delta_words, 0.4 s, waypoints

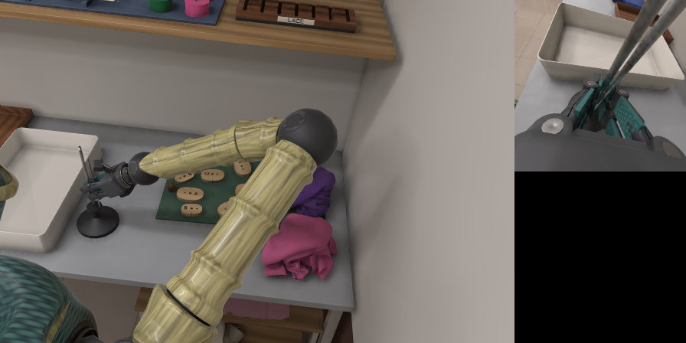R -404 916 889, -76 61 22, 27 0 96, 8. Base. Camera 1058, 5 67 74, 100 -8 0

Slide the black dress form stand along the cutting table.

R right 1 down 7 near 4 tipaway 0 close 8 B500500500
